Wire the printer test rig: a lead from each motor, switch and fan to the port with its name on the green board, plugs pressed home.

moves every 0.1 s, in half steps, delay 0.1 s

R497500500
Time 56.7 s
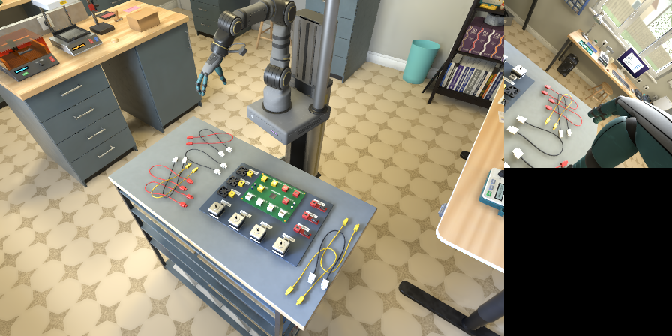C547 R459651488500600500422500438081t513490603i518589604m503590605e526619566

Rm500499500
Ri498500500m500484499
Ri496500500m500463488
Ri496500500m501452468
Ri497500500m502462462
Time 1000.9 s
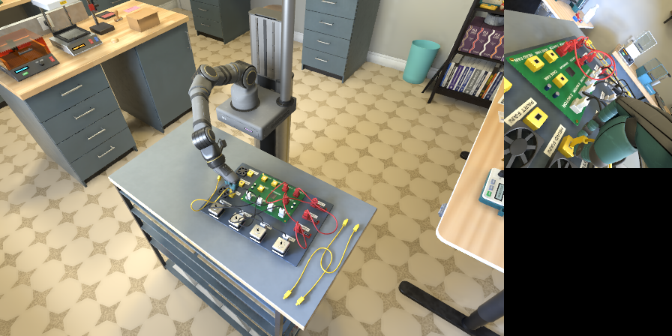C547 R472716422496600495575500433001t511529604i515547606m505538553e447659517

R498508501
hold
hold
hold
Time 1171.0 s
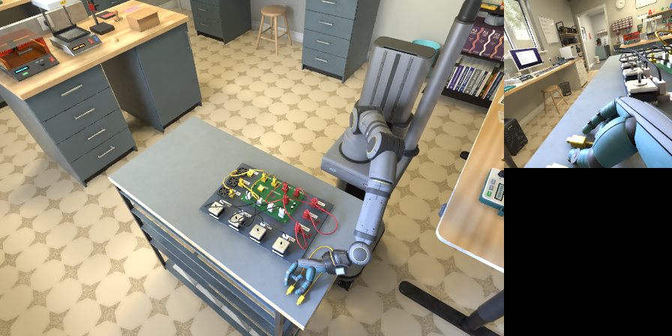C547 R518725336444553436425500566015t513520605i513558605m505537562e591663412

hold
Rt499506500i500495500
hold
Ri500494500
R498500501500500497500t499506500i500494500
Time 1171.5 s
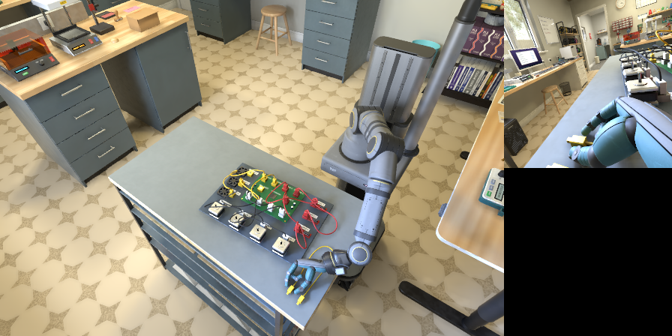C547 R518725336444553436425500566009t513524605i513555606m505537562e591663412

Rt499505500i500494500
Rt499505500i500493500
R500502500500500500500t499506500i500493500
R500502500t500503499i501496499
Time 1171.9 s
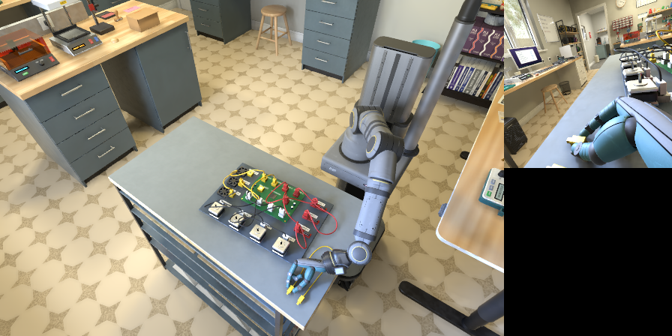C547 R518725336444553436425501566002t513528605i513550607m505537562e591663412

Rt500508497i501491496m500500499
Rt501513495i503486494m500500497
R500498500t501515494i503486493
R500490500t501517495i503485494m500500497
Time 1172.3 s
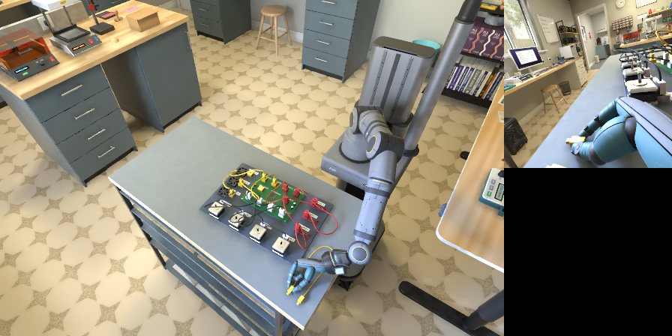C547 R518725336444553436425500566001t514529605i514548606m505537561e591663412

R500474503t500513496i501487495m500500497
R503456507t500509498i500490497
R508446509t501507498i500491497m500500497
R509448511
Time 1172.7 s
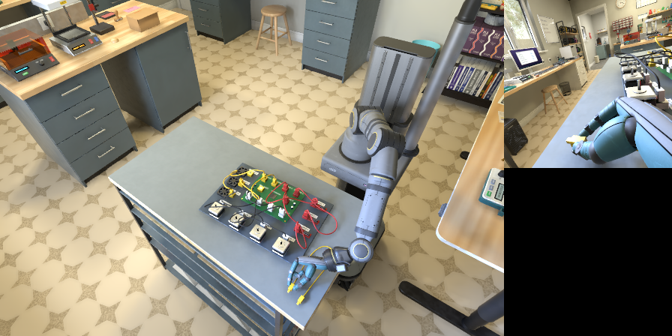C547 R519720337444553436425501566001t513529605i513549606m505537557e591660413

R506460508m500500498
hold
R500492503
hold
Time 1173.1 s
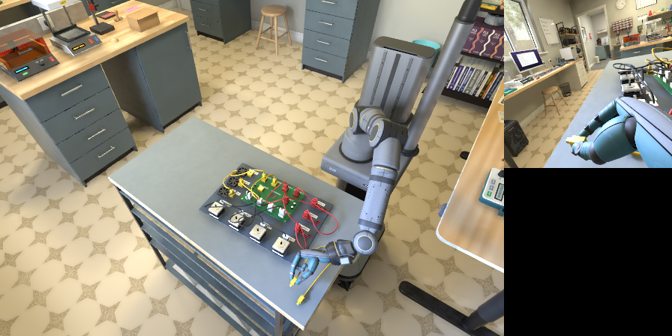C547 R520714338444553436425500566001t513529605i513549606m505537555e592654416

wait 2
R500482500498494501500t501510497i501490497e512488506
R501462502495488504500m500501499
R503430500492476506500m500501498
R503408503489468509500
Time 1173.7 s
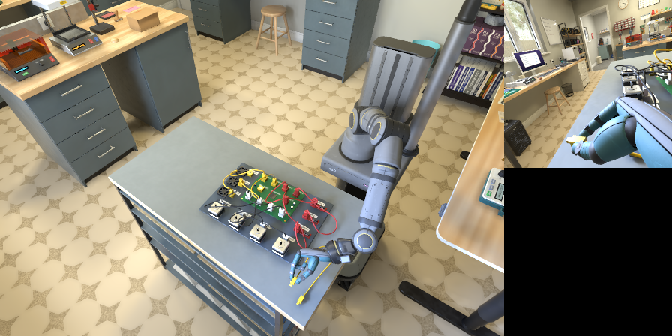C547 R520711338446552434423500564001t513529605i513549606m505537555e594652417

R504390505488460507500
R508386507486458508500
R510384510487456506500
R514386514487456506500
